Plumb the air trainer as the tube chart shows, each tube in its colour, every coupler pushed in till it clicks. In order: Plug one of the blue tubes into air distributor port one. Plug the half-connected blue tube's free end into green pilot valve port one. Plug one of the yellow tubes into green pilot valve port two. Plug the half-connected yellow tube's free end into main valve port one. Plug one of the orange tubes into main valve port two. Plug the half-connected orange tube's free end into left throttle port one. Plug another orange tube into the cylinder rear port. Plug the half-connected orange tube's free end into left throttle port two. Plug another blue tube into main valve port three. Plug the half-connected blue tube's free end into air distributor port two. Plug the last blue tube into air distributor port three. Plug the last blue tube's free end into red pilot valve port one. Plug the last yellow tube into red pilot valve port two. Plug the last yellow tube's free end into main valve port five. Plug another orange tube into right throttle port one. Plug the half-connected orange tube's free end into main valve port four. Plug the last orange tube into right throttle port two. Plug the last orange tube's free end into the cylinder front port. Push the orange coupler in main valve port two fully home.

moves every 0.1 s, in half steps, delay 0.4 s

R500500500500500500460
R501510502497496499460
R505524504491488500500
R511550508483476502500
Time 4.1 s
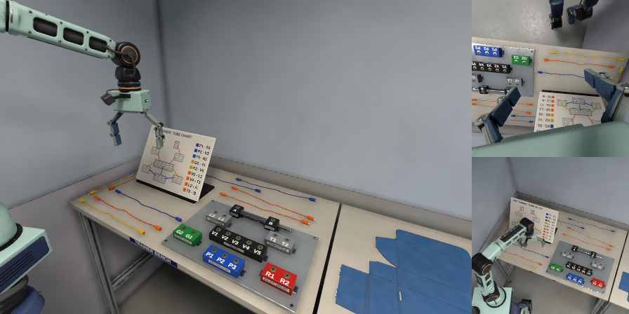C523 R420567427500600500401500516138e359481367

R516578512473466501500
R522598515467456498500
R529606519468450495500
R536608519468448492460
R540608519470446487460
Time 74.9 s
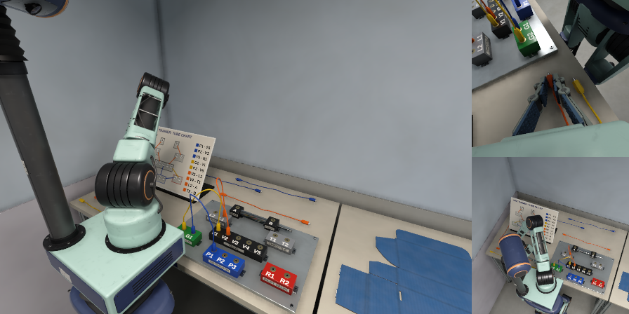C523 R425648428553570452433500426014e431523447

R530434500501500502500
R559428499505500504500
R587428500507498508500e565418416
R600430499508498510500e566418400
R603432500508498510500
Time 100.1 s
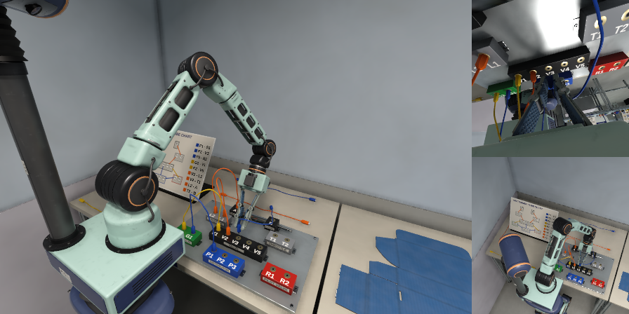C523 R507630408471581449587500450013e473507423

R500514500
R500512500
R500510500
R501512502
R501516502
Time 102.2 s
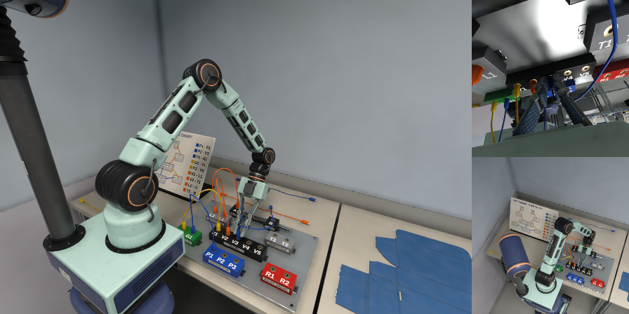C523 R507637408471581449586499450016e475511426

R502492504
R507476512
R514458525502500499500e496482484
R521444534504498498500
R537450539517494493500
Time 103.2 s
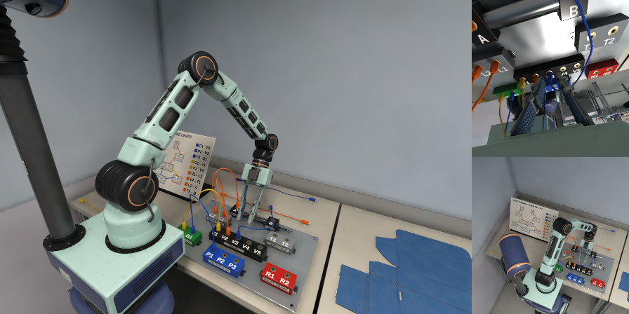C523 R514625416477587456588500453028e472503419

R551494597557480480500
R545496594553482484500
R540504585548486487500
R534510575541490491500
R528520562536492494500e569528448
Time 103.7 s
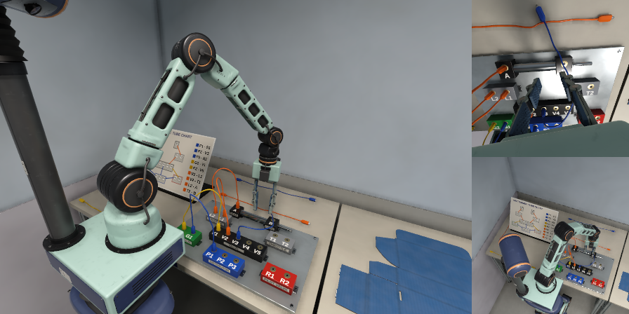C523 R531627435501600505596501471046e474495403

R524534551529492495500e578540448
R518542536523494496500
R507542521
R500530509506500499500
R497516504
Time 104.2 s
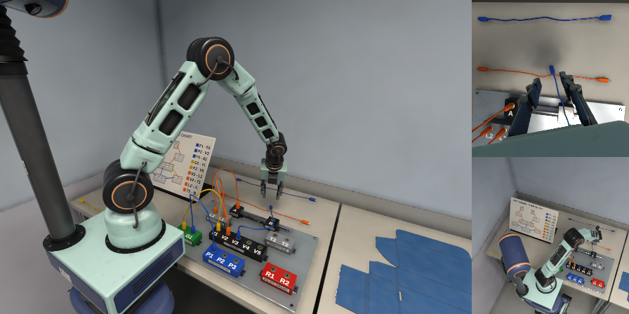C523 R541630456507591541598500482046e491502391

hold
hold
hold
R500504500500498500482
R500512500500496500500
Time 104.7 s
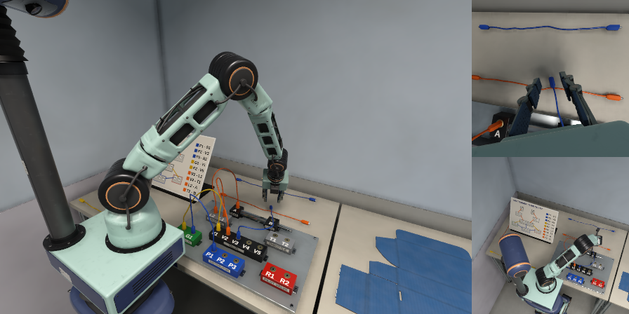C523 R543637460508587549599500484046e498507387

R500522500502496499500
R498530501
R498532501501498502500
R500530500
R502524499
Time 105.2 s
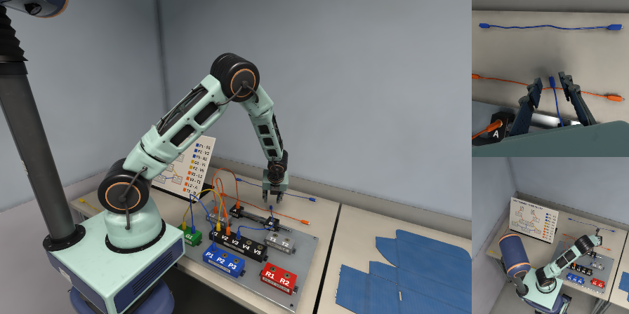C523 R543639460507587549599500486031e501509386

R500516500502500499479
hold
hold
hold
hold
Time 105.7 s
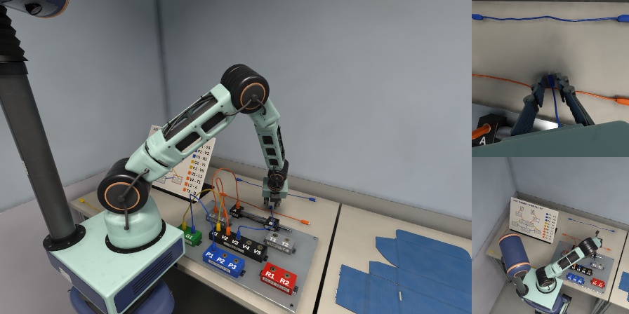C523 R543647460506586550599500487028e506515385

hold
R500498500
R500480500
R499460498498502501500
R499452494496516500500
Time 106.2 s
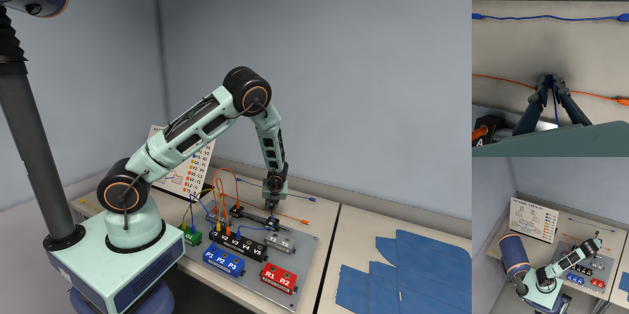C523 R543647460506586551599500487013e506515385

R500456491494534501500
R498478485492550502500
R499500482490556503500
R501508481489550506500
R500504479489542506500
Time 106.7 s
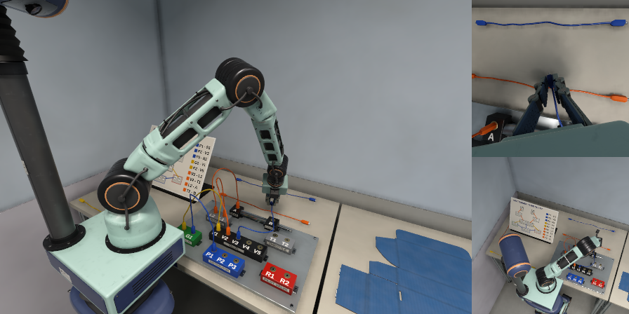C523 R543639459511587548598500478013e497506388

R497500479491532505500
R498496476489524506500
R500494470489518509500
R499490466488516511500
R499484448484516516500
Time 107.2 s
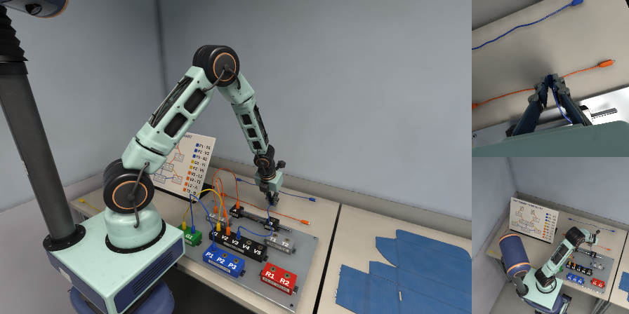C523 R542638454525591533579501438013e483501404

R499476432479516521500
R501464410473512529500
R500452388467506536500
R499444375463500541500e528516501
R495446375464498543500
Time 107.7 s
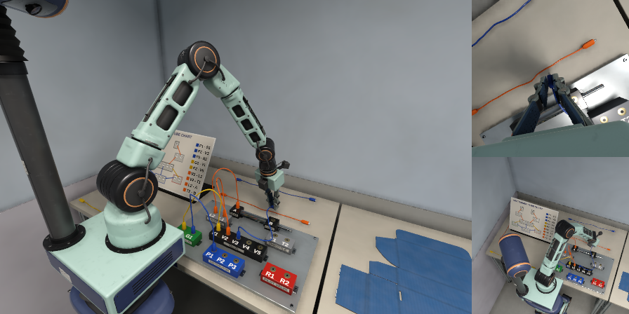C523 R542635443519597518567501426013e472501415

R484448376464504543500
R470452379465512544500
R447464392470528544500
R427478405475542541500
R413496434483554535500
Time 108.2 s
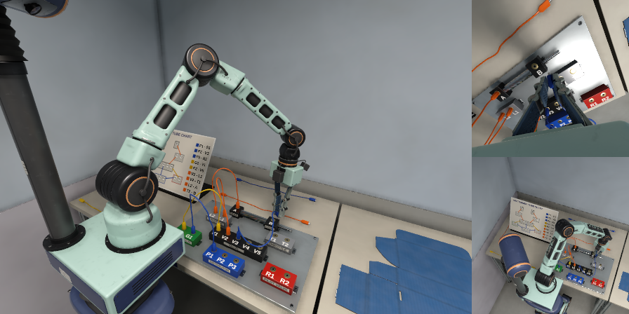C523 R541620412485598488563500423013e478505416

R403510457490562531500
R399524474496564525500
R402534483499564519500
R411546488500560516500
R425554489502552515500
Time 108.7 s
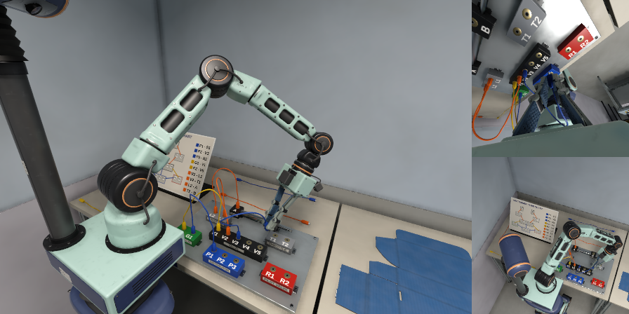C523 R523614388445582482531500405012e488511414

R455550493500532509500
R480538497499514503500
R494520501
R500508500
hold
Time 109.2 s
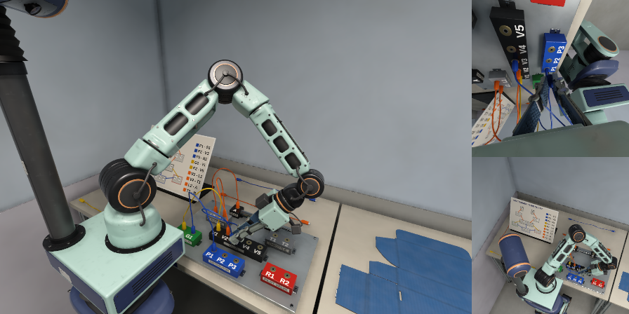C523 R499625384431571516477500403012e496515409

R500500500
hold
hold
hold
hold
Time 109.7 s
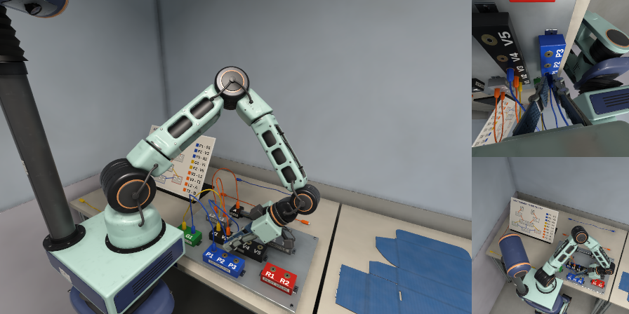C523 R498629384432571518474500403012e497517409

hold
hold
R497508499502500504500
R496516500502500508500
R496518500
R497518499
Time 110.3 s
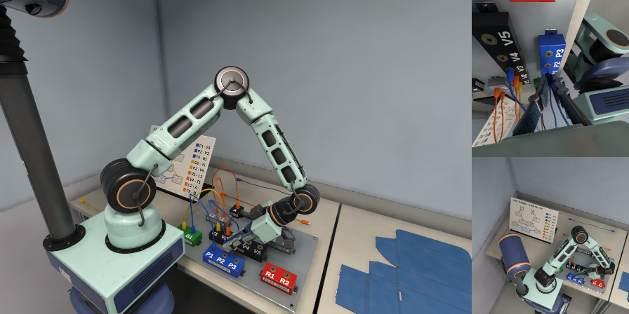C523 R498629384432571518474500403012e497517409

R500514500
R502512499
R500512500
R500512500
R502512499
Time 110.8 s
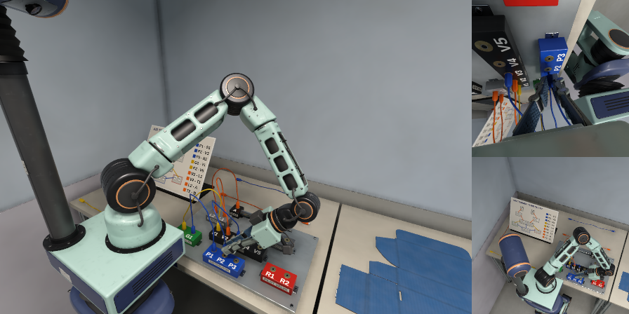C523 R497633384429568519474500403012e500521409

R502516499
R502520499
R502522499
hold
hold
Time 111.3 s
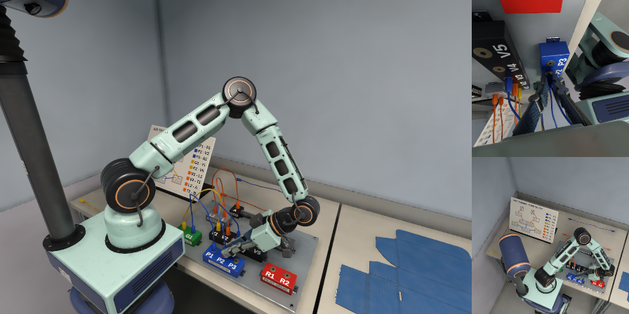C523 R497636384429567519474500403012e502524409

R502506499
R502500499
R502498499
R502498499
hold
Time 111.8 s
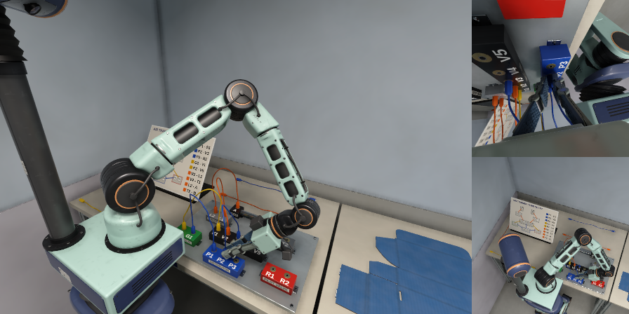C523 R497637384428567519474500403012e503525410

hold
hold
R502498499500500500516
hold
hold
hold
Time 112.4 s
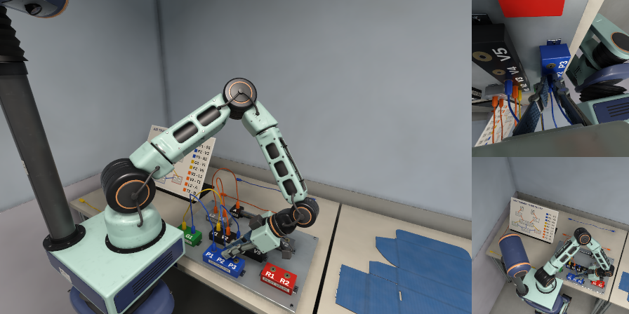C523 R497637384429568519474500403012e502524410

hold
hold
R506492499
R518478495
R531460494500498500500
R542442497500492500500
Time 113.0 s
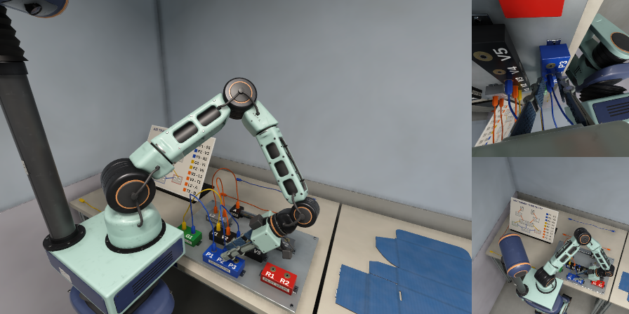C523 R497637384429568519474500403028e502524410

R540426519500476500500
R529420548500452500500
R518418570500436500500
R510422581500430500500
R511432585501432497500
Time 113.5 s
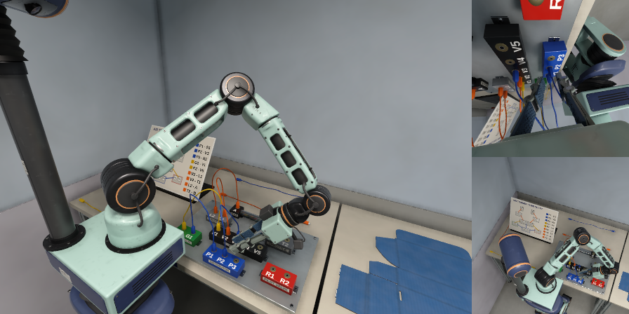C523 R506624384428569513482500402028e498518409

R513446593504432491500
R515460601508434486500e432476526
R516470612514436483500e438480520
R519480617517438481500e443484518
R521488621522438481500
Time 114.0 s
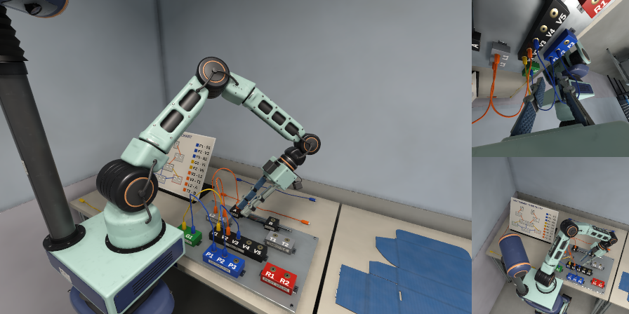C523 R510605406437572470543500410028e478510422

R522494623528440480500
R523500624532444483500
R523506629535444485500
R523510629540444489500
R520512628542446493518
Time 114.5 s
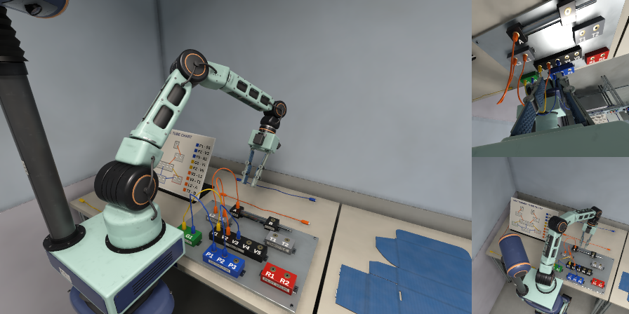C523 R516599438475587457587500450028e464505426

R518514627544446496500
R513520623544448501500
R508524621547448506500
R502532615547448511500
R496538609547450515500
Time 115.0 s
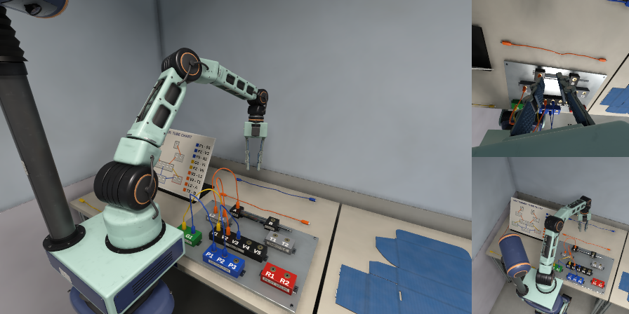C523 R522602473500599485600501501041e461505427

R485548604547452520500
R473558592549456526500
R465566581546458529500
R463574573542462531500
R465578561535468531500
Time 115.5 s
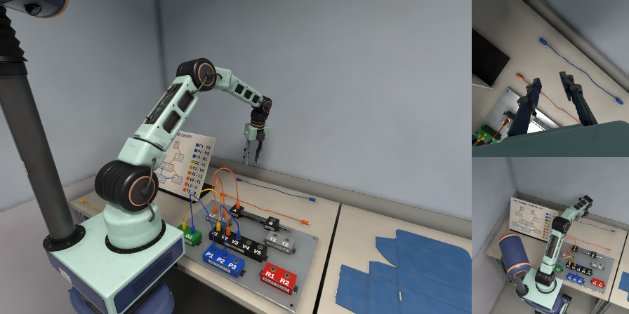C523 R521611505486596523588501548046e475513427

R472580548529476527500
R482570530521484521500
R490558515511492512500
R496538505
R498516501
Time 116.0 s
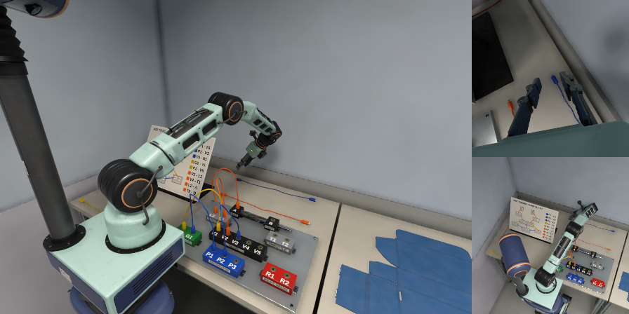C523 R511630524451576543567501575046e495541431

hold
R502502499
hold
hold
R500506500501500502482
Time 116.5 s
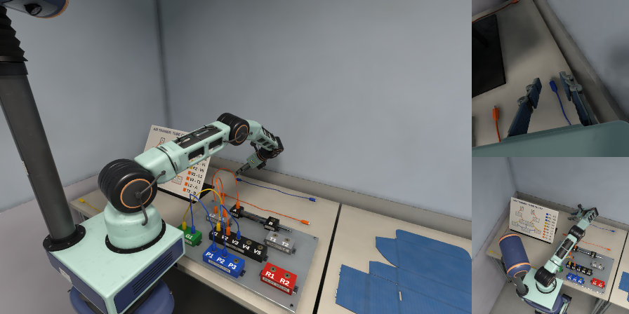C523 R510639526446571545564500577046e498552432

R500512500
R500522500
R501528502502500499500
R500534500
R502534499
R502524499
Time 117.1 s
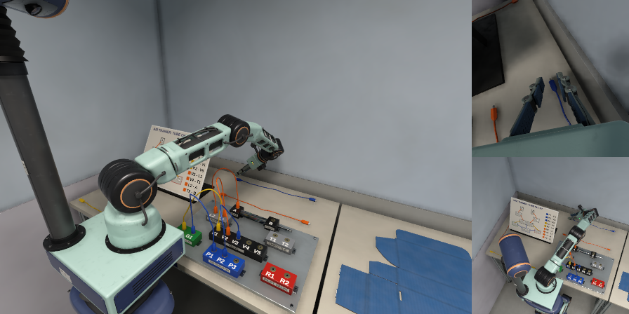C523 R510641526445571545564500577028e498554432

R500516500500502500478
hold
hold
R501506502500500500500
R501504502
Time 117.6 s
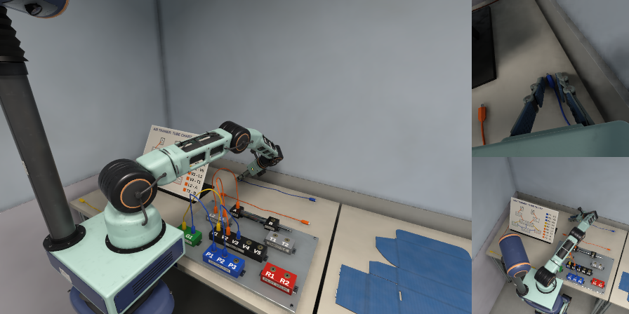C523 R510648526446570546564500577028e499559433

hold
R500500500
R500484500
R500462500
R500446496495504496500
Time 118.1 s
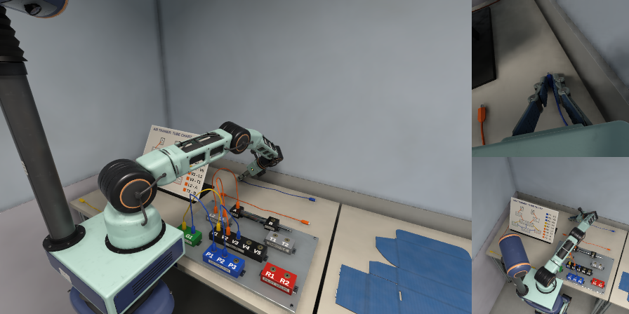C523 R510648526445570546564500577014e499559433

R496448489490508490500
R494454481482512480500
R492466473474516473500
R490468465465524469500
R490466457458528466500
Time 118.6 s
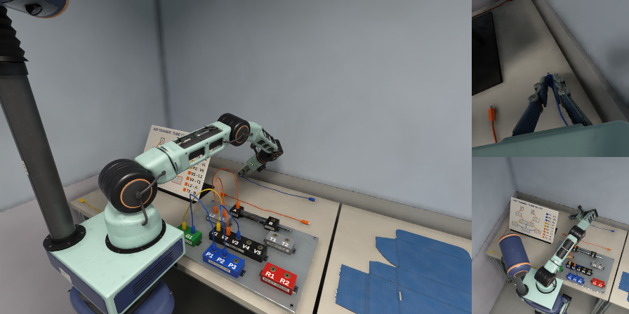C523 R510639525450574545567500574014e497546431

R491464455453530464500
R494466453451528465500
R504468450448528467500
R518468442445530471500
R543472437445526475500
